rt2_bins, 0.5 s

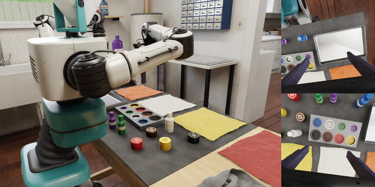R 436 60 173, 0 0 -100, 0 100 0, 128. L 292 330 230, 0 0 -100, 0 100 0, 128. Base. Camera -119 -746 448, 50 81 -31, 85 -53 -3

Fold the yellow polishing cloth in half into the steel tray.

0 128 128 128 128 128 128 0 126 129 128 128 128 128 0 135 128 115
